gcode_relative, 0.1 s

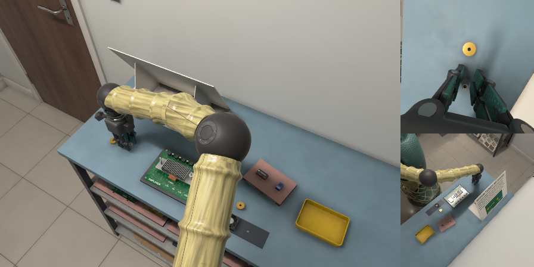R 762 136 29, 0 -1 -100, 95 -30 0, 23. Base. Camera 129 -306 997, 59 15 -79, 22 -98 -3

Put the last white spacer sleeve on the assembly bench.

G91 G1 X0.1 Y-0.1 Z4.9
